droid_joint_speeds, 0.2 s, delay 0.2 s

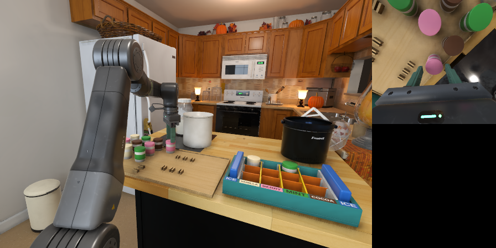R joints -49 38 59 0 84 63, 489 393 80, 0 0 -100, 24 97 0, 57. Torso joints 357. Base. Camera 66 -331 337, 56 80 -22, 82 -57 2

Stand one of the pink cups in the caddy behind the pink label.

[0.00, 0.01, 0.02, 0.00, -0.04, 0.00, 0.48, 0.000, 0.000, 0.000, 0.00]
